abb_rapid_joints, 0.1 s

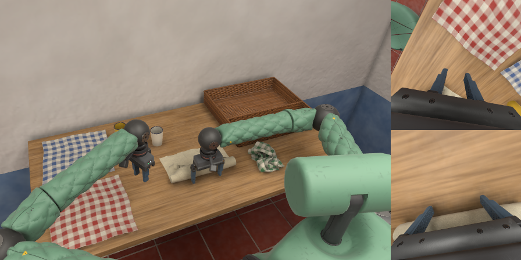R joints 85 38 -90 119 -96 90 -93, 640 -56 22, 0 -1 -100, 10 99 -1, 110. L joints 91 53 -86 118 93 -94 -5, 680 213 123, 0 0 -100, 94 34 0, 40. Torso joints 537. Base. Camera -130 466 1019, 67 -40 -63, -48 -87 4
T_ROB_R: MoveAbsJ [84.6,37.7,-89.6,119.1,-95.8,89.7,-92.7], vmax, fine, tool0;
T_ROB_R: g_MoveTo 110.0;
T_ROB_L: MoveAbsJ [91.4,52.5,-85.8,117.8,92.7,-94.0,-4.5], vmax, fine, tool0;
T_ROB_L: g_MoveTo 40.2;
Set_torso [537.2];
Set_base [0.0,0.0,0.0];

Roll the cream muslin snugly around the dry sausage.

T_ROB_R: MoveAbsJ [84.5,37.9,-89.6,119.3,-95.9,89.6,-92.8], vmax, fine, tool0;
T_ROB_L: MoveAbsJ [91.4,52.4,-85.8,117.9,92.8,-94.0,-4.3], vmax, fine, tool0;
